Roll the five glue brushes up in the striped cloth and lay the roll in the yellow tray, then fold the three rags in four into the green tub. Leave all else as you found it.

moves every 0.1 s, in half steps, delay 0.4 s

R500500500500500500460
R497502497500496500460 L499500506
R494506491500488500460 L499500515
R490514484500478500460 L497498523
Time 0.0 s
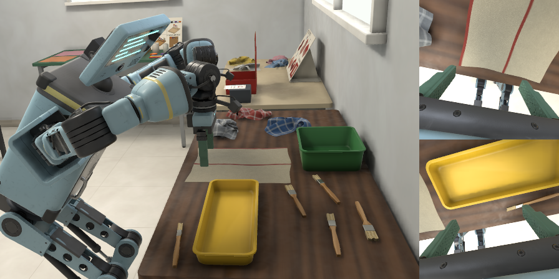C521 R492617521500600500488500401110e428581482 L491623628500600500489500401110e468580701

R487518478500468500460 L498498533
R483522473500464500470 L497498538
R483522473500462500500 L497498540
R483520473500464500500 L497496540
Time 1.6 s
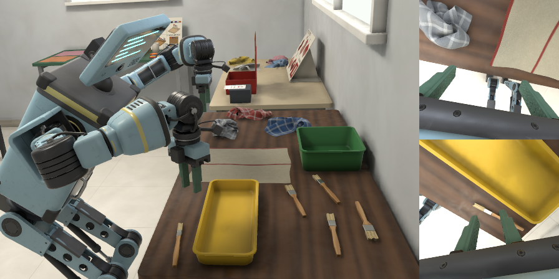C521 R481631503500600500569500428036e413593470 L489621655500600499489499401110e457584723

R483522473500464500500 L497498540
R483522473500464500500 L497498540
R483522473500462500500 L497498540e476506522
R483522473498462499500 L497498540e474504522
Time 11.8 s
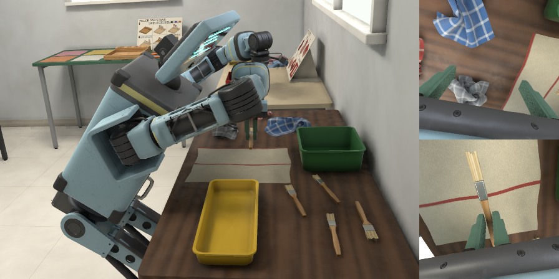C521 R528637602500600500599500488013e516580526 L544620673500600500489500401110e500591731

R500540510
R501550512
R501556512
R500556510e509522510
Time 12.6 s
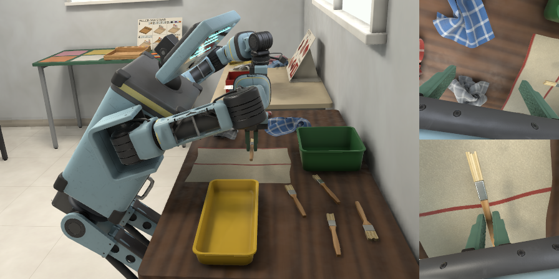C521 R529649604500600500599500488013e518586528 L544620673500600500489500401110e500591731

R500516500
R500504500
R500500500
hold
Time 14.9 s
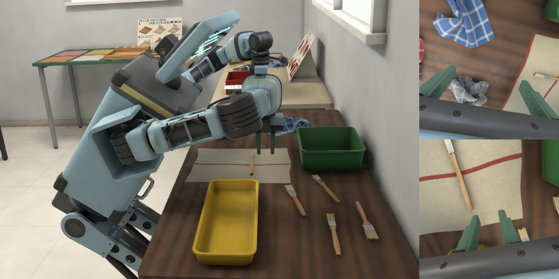C521 R539642581500600500599500488032e514585510 L544620673500600500489500401110e500591731

R541492406
R544496409
R549500412
R558504416e490510484
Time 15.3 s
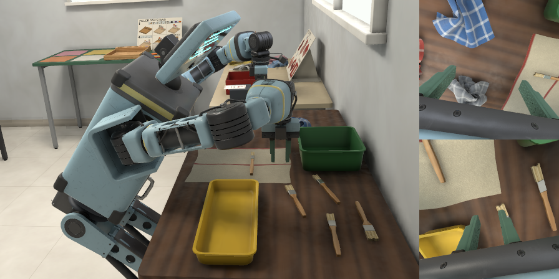C521 R548641560500600500599500488032e507587497 L544620673500600500489500401110e500591731

R565506419e499506496
R566512425e507510504
R571514428500498500500e516514515
R574516429
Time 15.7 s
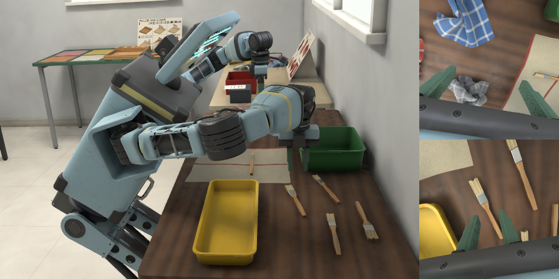C521 R558640541500600500599500488032e503590488 L544620673500600500489500401110e500591731

R574516429
R569514434
R566514439
R557512447
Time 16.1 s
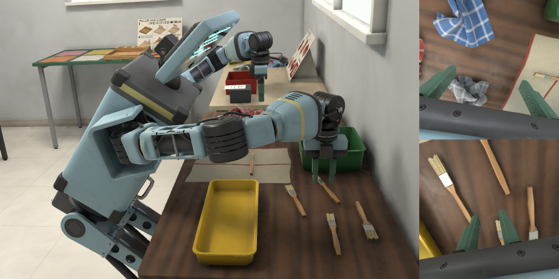C521 R573643524499600500599501489032e504592489 L544620673500600500489500401110e500591731

R546510460500498498500
R529504477
hold
hold
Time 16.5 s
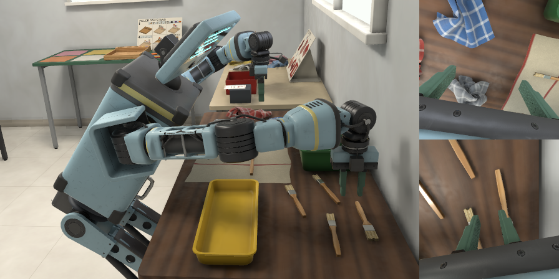C521 R587646510499600500599501489032e511597498 L544620673500600500489500401110e500591731

R500500500
hold
hold
R502518501
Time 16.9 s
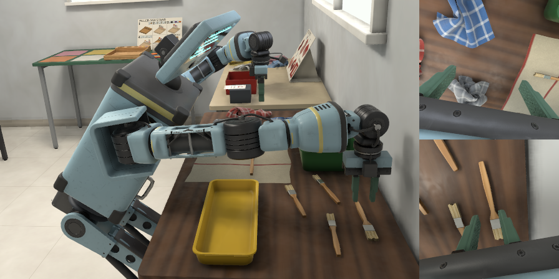C521 R592647506499600500600501490032e516599507 L544620673500600500489500401110e500591731

R504542501
R506560501500500498500
R506560499
R504542499
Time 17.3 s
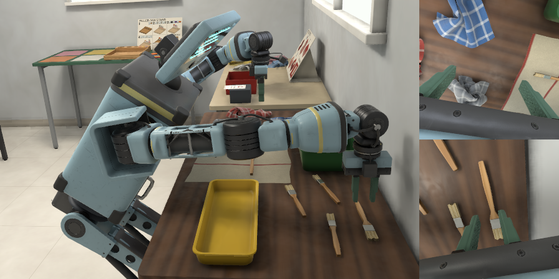C521 R592647506500600500600500490032e516599507 L544620673500600500489500401110e500591731

hold
hold
R500500500
hold
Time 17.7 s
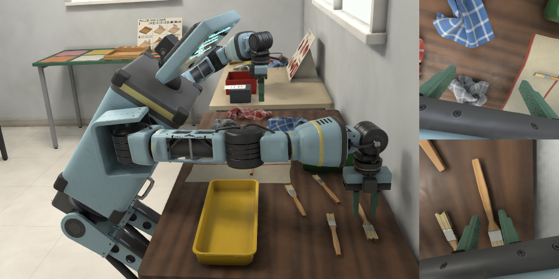C521 R593659505500600500600500490032e516605506 L544620673500600500489500401110e500591731

R500504500
R500506500
R500508500
R500508498
R500508498
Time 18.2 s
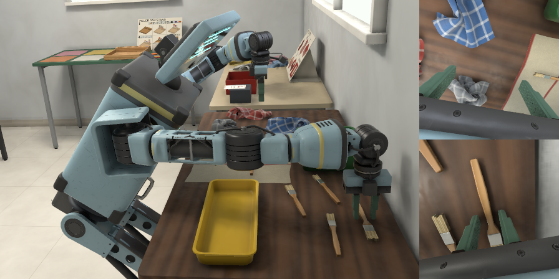C521 R594660506501600500600499490032e516606506 L544620673500600500489500401110e500591731

R500508500500500502500
R500508500
R500500500500500500500
hold
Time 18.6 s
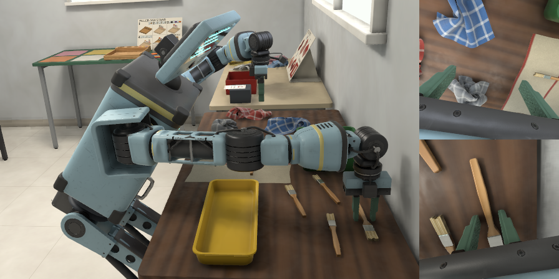C521 R594661505501600500600499490032e516607506 L544620673500600500489500401110e500591731

hold
hold
hold
hold
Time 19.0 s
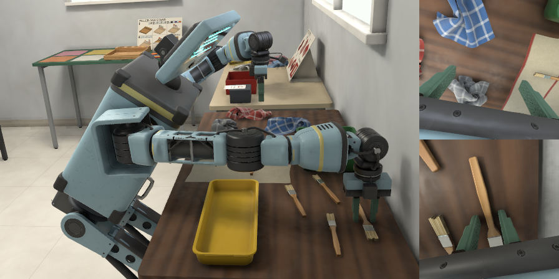C521 R593662505500600500600500490032e516607507 L544620673500600500489500401110e500591731

R500500502500500500493
R500498502
R500498500500500500493
hold
R500500500500500500493
hold
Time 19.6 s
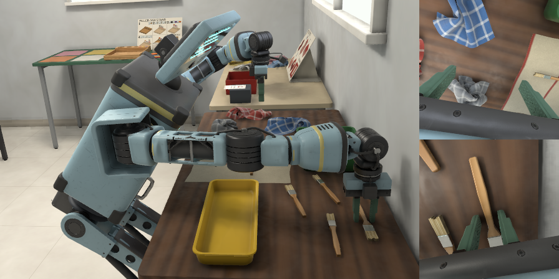C521 R593662505500600500600500490025e516607507 L544620673500600500489500401110e500591731

R500500500500500500495
hold
R500500500500500500495
hold
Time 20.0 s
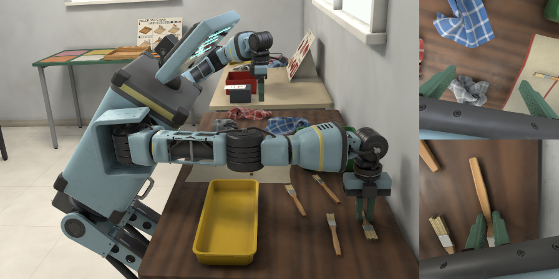C521 R593662505500600500600500490014e516607507 L544620673500600500489500401110e500591731

R500496500
R496478501
R493454504
R483430514
R472422529
R458438547
R445464564e468472452
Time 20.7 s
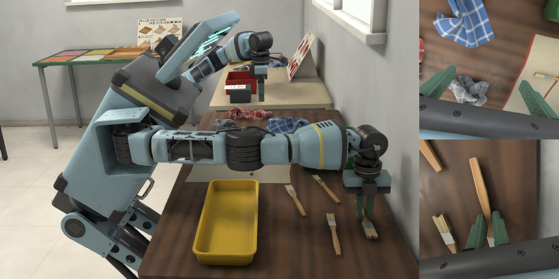C521 R593659506500600500600500490013e516606506 L544620673500600500489500401110e500591731

R437482574500502502500e472482459
R433490582e476490469
R433496584e480488478
R433494584
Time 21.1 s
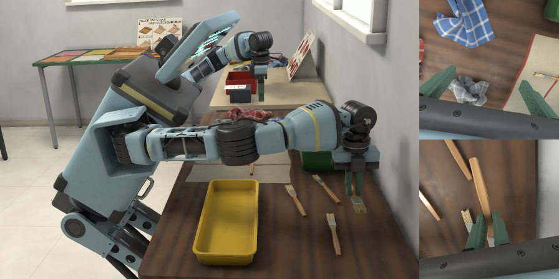C521 R586645514501600500600499490013e512599499 L544620673500600500489500401110e500591731

R432494584
R433494584
R436496587
R441498588500502502500
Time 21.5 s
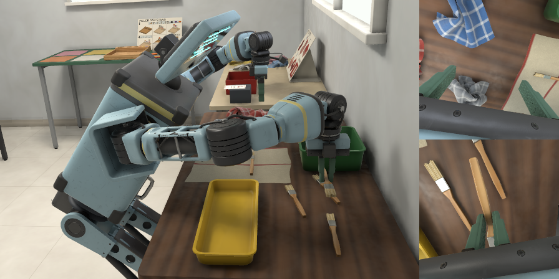C521 R572643531500600499599499489013e506595491 L544620673500600500489500401110e500591731

R447498591e518486531
R452500594e522484540
R457502596e526490547
R462504599e531492561
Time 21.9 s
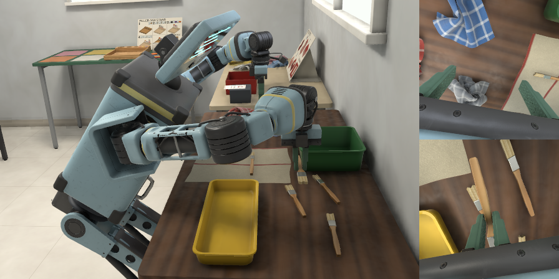C521 R557641549500600499599500489013e506593491 L544620673500600500489500401110e500591731

R466504599e530490567
R466504599e529494569
R464506599e526494574
R466508600e522496577
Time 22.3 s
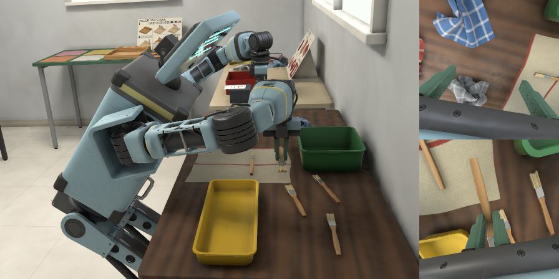C521 R547642569500600499599500488013e510591500 L544620673500600500489500401110e500591731

R468516598e519498580
R468528590
R479540558
R493548522
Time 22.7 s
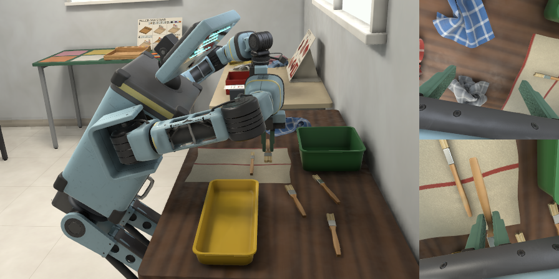C521 R539643591500600499599500488013e516589515 L544620673500600500489500401110e500591731

R500534502
R500514500
hold
hold
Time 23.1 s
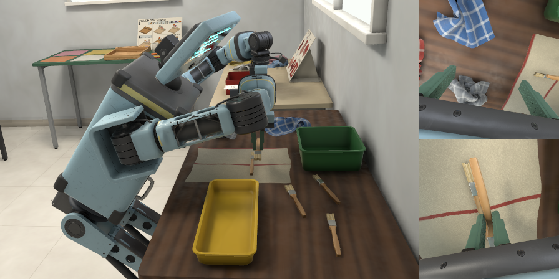C521 R534650606500600499599500488013e520590531 L544620673500600500489500401110e500591731

R500512498
R500524498
R500530498502500501500
R500528500
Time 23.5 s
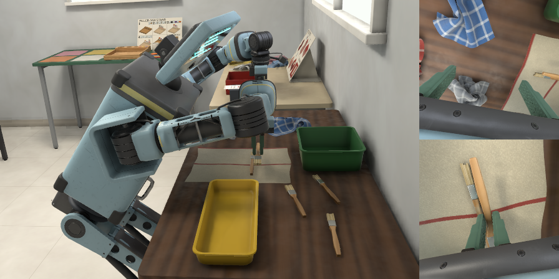C521 R534653607500600500599500488013e521593531 L544620673500600500489500401110e500591731

R500516500500500500500
hold
R500500500
hold
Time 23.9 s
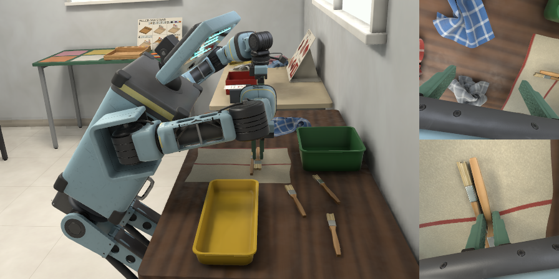C521 R534658606499600501599501488013e521596530 L544620673500600500489500401110e500591731

R500500500500500500519
hold
hold
hold
hold
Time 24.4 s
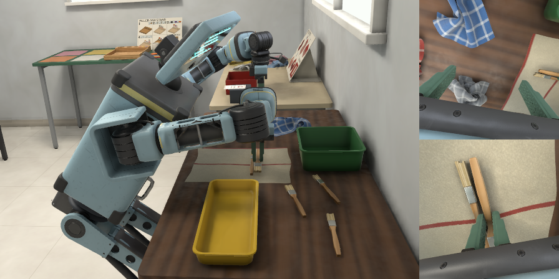C521 R534659606500600500599500489013e521597530 L544620673500600500489500401110e500591731

hold
R500478500e498484499
R501456496e493468497
R505438478
R510434456500498500500
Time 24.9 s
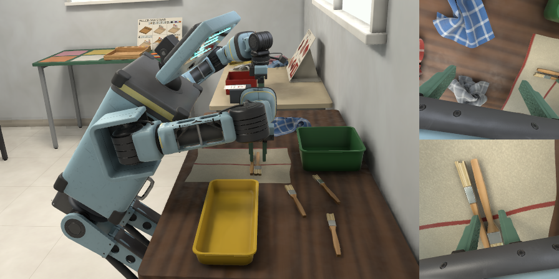C521 R534659606500600500599500489032e521597530 L544620673500600500489500401110e500591731

R517450432500496500500
R520474413500494500500
R522488402500494500500e477500419
R522494402500494500500e470498419
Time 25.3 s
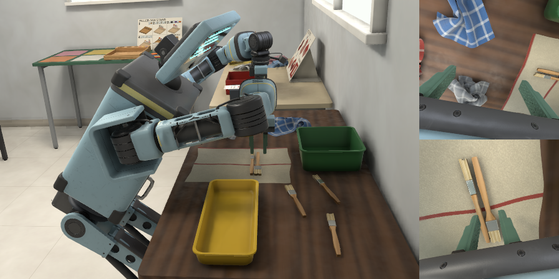C521 R535649603500600500599500489032e520592529 L544620673500600500489500401110e500591731

R524496402498494500500
R524498402498494500500
R526502401500494500500
R526508403500492500500e465510438
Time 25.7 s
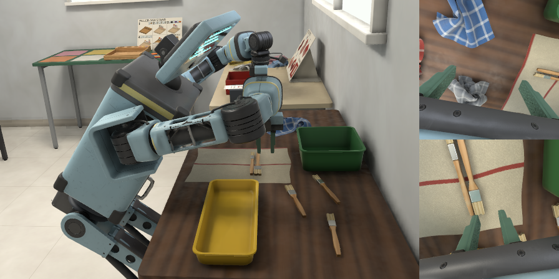C521 R539643584500600501600500493032e516590513 L544620673500600500489500401110e500591731

R527512405498492500500
R529514405500492498500
R529518405500492498500
R528518409500492500500
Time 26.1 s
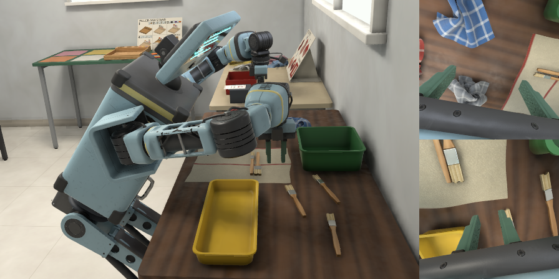C521 R545643563500600501600500498032e509592497 L544620673500600500489500401110e500591731

R523514425500494500500
R516510447498496500500
R508504473e494500491
R502502491e493496497
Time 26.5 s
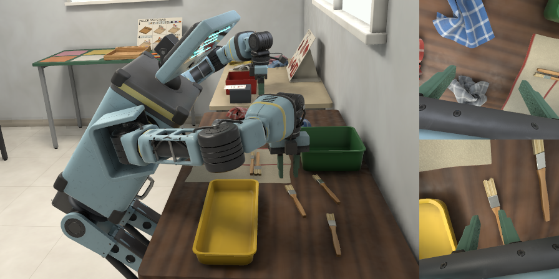C521 R551647543500600500600500504032e501596485 L544620673500600500489500401110e500591731

R500500500500500498500e498496499
Re500500500
hold
R500502502
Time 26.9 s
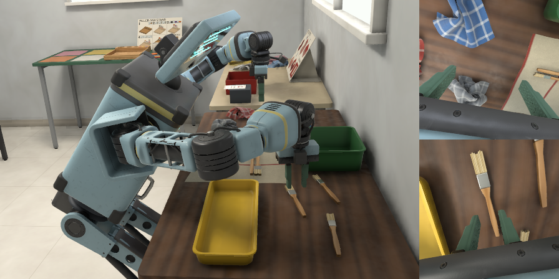C521 R554648533500600500600500507032e498598480 L544620673500600500489500401110e500591731

R500522502
R501542504
R503552503
R503548503
R500530502
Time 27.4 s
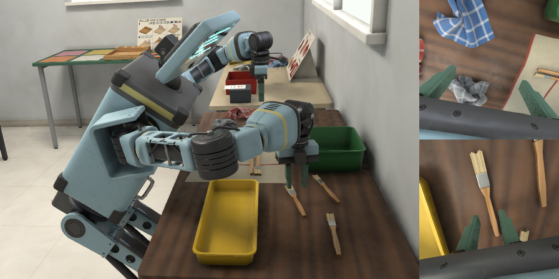C521 R554649533500600500600500507032e497598480 L544620673500600500489500401110e500591731

hold
R500500500
hold
hold
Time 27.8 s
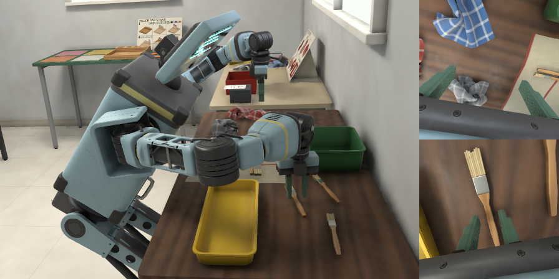C521 R554658534500600500600500507032e498602480 L544620673500600500489500401110e500591731

R500504500e498494499
R500508500500500502500
R500508500
R500510500
R500510498
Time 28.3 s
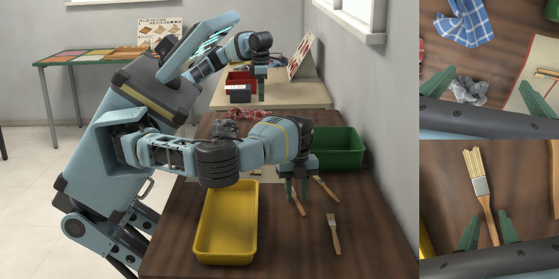C521 R554660534500600500600500507032e498603480 L544620673500600500489500401110e500591731

R500508498
R500508500
R500510500
R500500500
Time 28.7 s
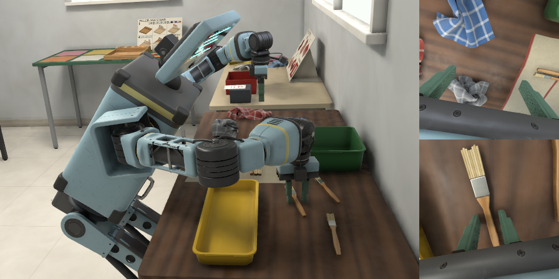C521 R554662534499600500600501507032e499603481 L544620673500600500489500401110e500591731

hold
hold
hold
hold
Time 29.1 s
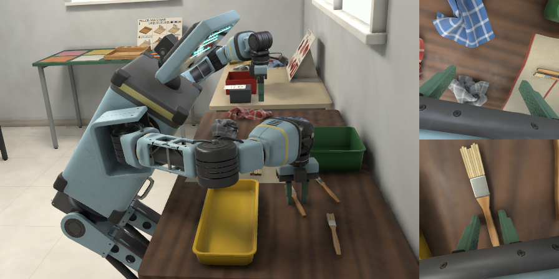C521 R554662533500600500600500507032e499604480 L544620673500600500489500401110e500591731

hold
R500500500502500500493
R500498500
R500498500500500500493
R500498502500500500493
hold
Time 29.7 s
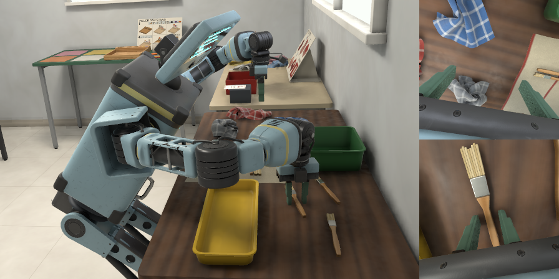C521 R554662533499600500600501507032e499604480 L544620673500600500489500401110e500591731

R500500500500500500493
hold
R500500500500500500495
hold
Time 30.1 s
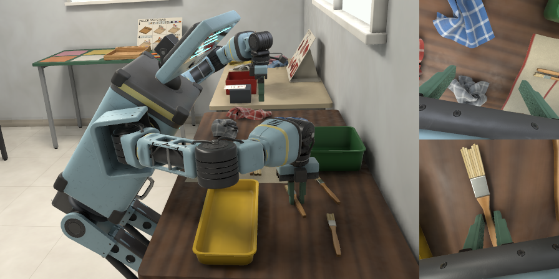C521 R554662534500600501600500507018e498604480 L544620673500600500489500401110e500591731

R500500500500500500495
R500498500
R498478500
R497454503
R492434518498502499500
R486426538
R481444568498506500500e522464532
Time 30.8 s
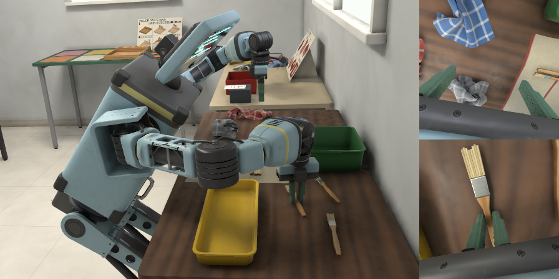C521 R554662534500600501600500507013e498604480 L544620673500600500489500401110e500591731

R480472591500508502500e533474544
R479490604500508502500e539482552
R479494604500508500500e541484560
R477496604500508500500e539488563
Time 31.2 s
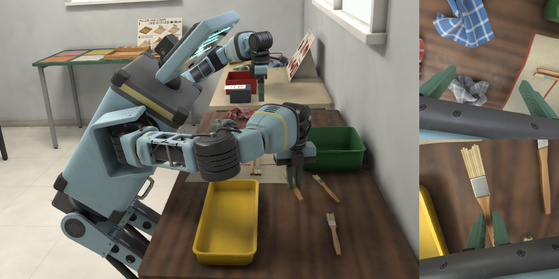C521 R552649538501600500600499506013e499598482 L544620673500600500489500401110e500591731

R477498604500506500500e539490569
R479498604502506500500e535490572
R479496604502508500500e533490577
R479498604500508502500e530492581
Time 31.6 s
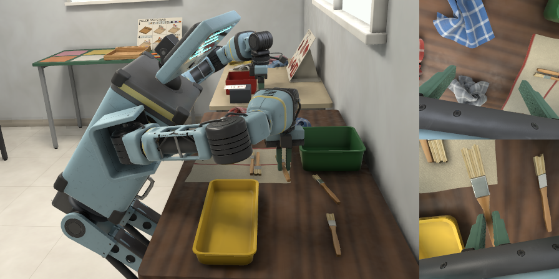C521 R548645558500600499600500500013e507593493 L544620673500600500489500401110e500591731

R479500602500508500500e527494588
R481518595500506500500e522500583
R484538580502506500500
R491550547
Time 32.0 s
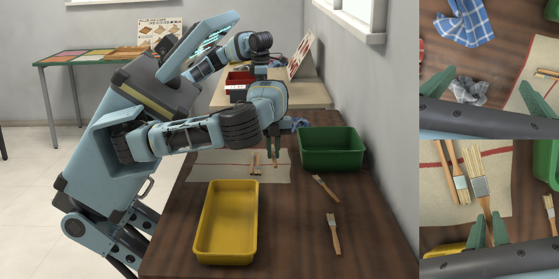C521 R543644581500600500600500494013e515591509 L544620673500600500489500401110e500591731

R497546515
R500530500
hold
hold
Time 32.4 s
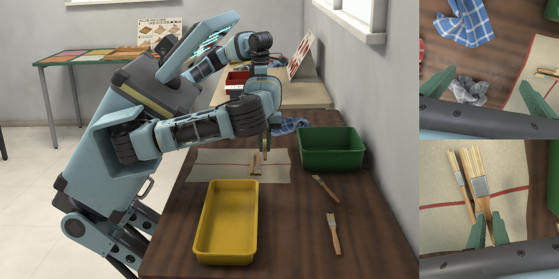C521 R539648601500600499599500489013e520591527 L544620673500600500489500401110e500591731

hold
R500508500
R500516500
R500518500
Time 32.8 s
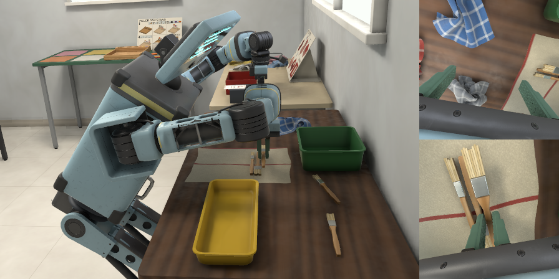C521 R538655603500600500599500488013e521595528 L544620673500600500489500401110e500591731

R500516500
R500510500
R500504500
hold
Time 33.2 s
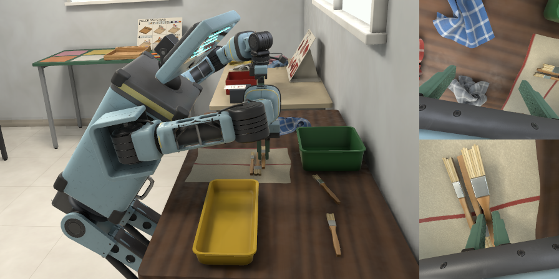C521 R538657603500600500599500489013e521596528 L544620673500600500489500401110e500591731

hold
R500500500500500500519
hold
hold
hold
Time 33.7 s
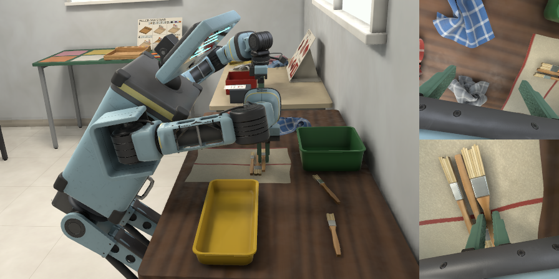C521 R538659603500600500599500489013e521597528 L544620673500600500489500401110e500591731

hold
hold
R500480500
R501456498
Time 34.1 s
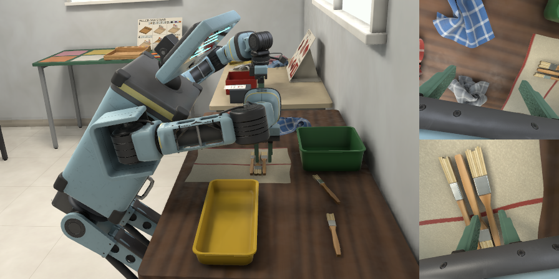C521 R538659603500600500599500489032e521597528 L544620673500600500489500401110e500591731

R506438480e490462484
R513434458
R519452432
R522476412
R524490404
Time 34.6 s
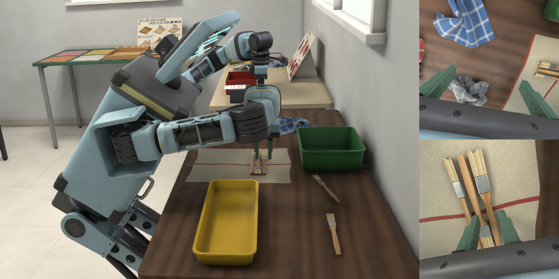C521 R538654603500600500599500489032e521595528 L544620673500600500489500401110e500591731

R524494402e472498424
R524496404
R524496404
R524496404
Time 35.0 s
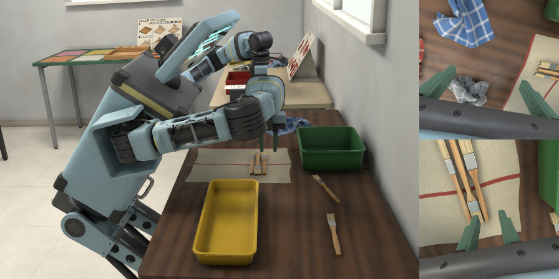C521 R542644590500600500599500489032e517591517 L544620673500600500489500401110e500591731

R526496401
R524498404e465504447
R524500404e467500454
R524502404498502500500
